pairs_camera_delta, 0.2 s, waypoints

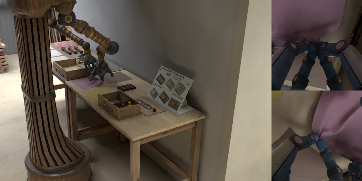R -326 -121 3233, -1 92 38, -54 -33 77, 0, tips 0 -9 181, 116 0 177, 0 10 181, -116 0 177. L -417 -167 3337, 22 93 29, -96 14 26, 1, tips 0 12 179, 13 -1 179, 1 -8 182, -10 1 181. Base. Camera 2045, 1 -92 -39

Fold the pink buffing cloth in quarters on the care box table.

R: position x=-10 y=-9 z=-17 thumb thumb_x=+0 thumb_y=+10 thumb_z=-5 index index_x=+0 index_y=+0 index_z=+0 middle middle_x=+0 middle_y=-13 middle_z=-7 ring ring_x=+0 ring_y=+0 ring_z=+0 | L: position x=-12 y=-12 z=-11 rotation rx=+0.9 ry=+0.1 rz=-1.5 grip=-1 thumb thumb_x=+0 thumb_y=-9 thumb_z=-5 index index_x=-14 index_y=+1 index_z=-8 middle middle_x=-2 middle_y=+19 middle_z=-11 ring ring_x=+18 ring_y=-1 ring_z=-11 | base forward=+0 left=+0 turn_left=+0.0
